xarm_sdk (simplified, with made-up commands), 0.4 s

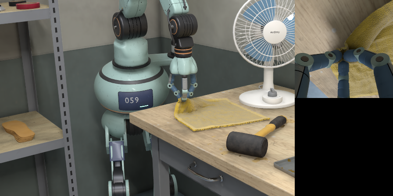R 404 133 859, -5 -1 -100, 58 81 -4, 4, tips 0 -12 143, 9 3 142, -8 4 142. Camera 1977 -165 1337, -95 11 -28, 12 99 -5
arm.set_servo_cartesian([404.3, 133.5, 858.6, -177.8, -1.8, 144.4])
arm.set_gripper_position(25)
arm.move_thumb(0.0, -12.0, 143.4)
arm.move_index(9.1, 2.8, 141.7)
arm.move_middle(-8.0, 3.9, 142.1)

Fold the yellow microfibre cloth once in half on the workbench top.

arm.set_servo_cartesian([412.1, 137.1, 863.2, -176.4, -2.7, 142.0])
arm.set_gripper_position(132)
arm.move_thumb(0.0, 11.5, 127.6)
arm.move_index(-19.5, -11.5, 117.6)
arm.move_middle(20.3, -11.1, 118.1)
